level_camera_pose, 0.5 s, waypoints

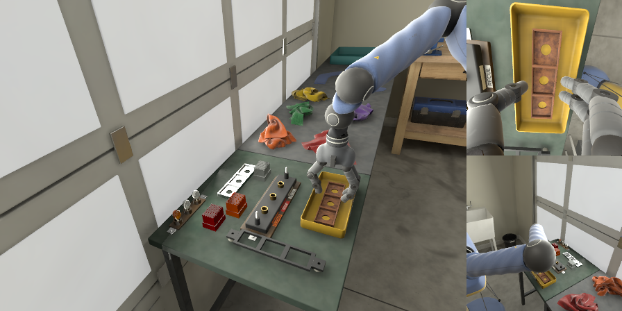R 269 605 751, 1 100 0, 89 -1 -45, 60, tips 0 -42 177, 15 41 178, -15 41 178. Base. Camera 1465, -4 51 86, 100 9 0
R567651438501600500589499455060t500500500i500500500m500500500 B500500500

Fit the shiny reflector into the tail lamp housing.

R567650438501600500589499455061t500499500
